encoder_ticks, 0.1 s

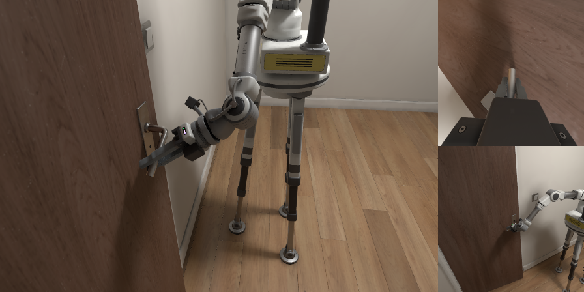R joints -78 73 7 62 -86 58 8, 322 658 970, 84 18 -50, 34 55 77, 16. Torso joints 416. Camera 70 1165 1386, 14 -81 -57, -99 -15 -3
1166,2879,2126,2749,1069,2711,2143,16,416

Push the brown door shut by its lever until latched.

1201,2890,2106,2748,1056,2680,2085,0,416
